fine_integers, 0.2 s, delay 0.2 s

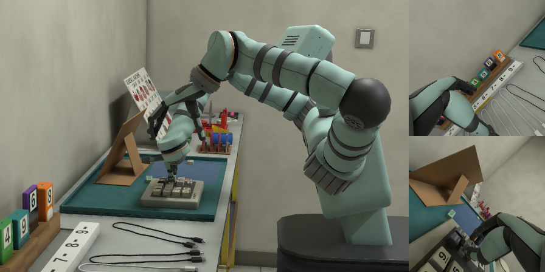R 524 -224 70, 3 -40 -92, 7 -91 40, 13, tips 13 25 104, 18 51 105, 3 52 105. L 439 350 316, 0 0 -100, -100 0 0, 81, tips 13 10 103, 18 -89 104, 3 -90 105. Base. Camera 278 1694 616, 8 -97 -22, -100 -9 3
52363,-22413,6953,27302,1057,203,1336,1308,2548,10380,1770,5117,10539,298,5172,10541,43887,34990,31610,22207,-22177,4,8060,1271,1032,10331,1780,-8903,10426,345,-8952,10525,0,0,0

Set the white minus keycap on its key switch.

52478,-22437,6275,27273,1376,249,0,1307,2791,10339,1766,4986,10506,321,4968,10458,43879,35004,31610,22204,-22175,4,8060,1271,1032,10331,1780,-8903,10426,345,-8952,10525,-2,-2,-3
